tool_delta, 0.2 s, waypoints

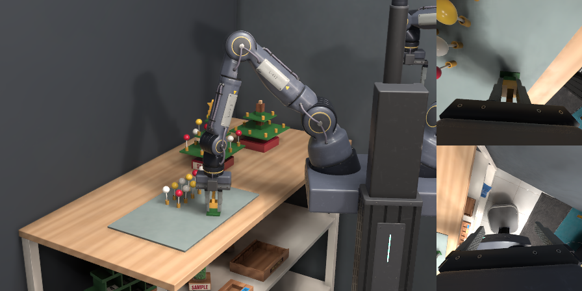R 662 602 2229, 0 100 0, 100 0 -8, 110. L -14 933 1909, 0 100 0, 100 0 -10, 26. Base. Camera 962, 0 35 94, 100 0 0

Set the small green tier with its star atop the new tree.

R500500500500500500500 L504500473500501500474 B500500500
